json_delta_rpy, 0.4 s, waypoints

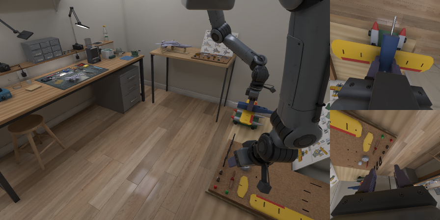R 99 -447 1037, -6 53 -85, -99 -12 0, 52. L 363 69 939, 1 -1 -100, 49 87 -1, 32. Base. Camera -165 -885 1534, 1 84 -55, 100 0 1

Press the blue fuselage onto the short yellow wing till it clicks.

{"right": {"position": {"x": -0.2, "y": -0.2, "z": 0.5}}, "left": {"position": {"x": -3.2, "y": 2.1, "z": -15.0}, "rotation": {"roll": 0.1, "pitch": 0.0, "yaw": 0.1}, "grip": 0.01}, "base": {"forward": 0.0, "left": -0.1, "turn_left": 0.0}}
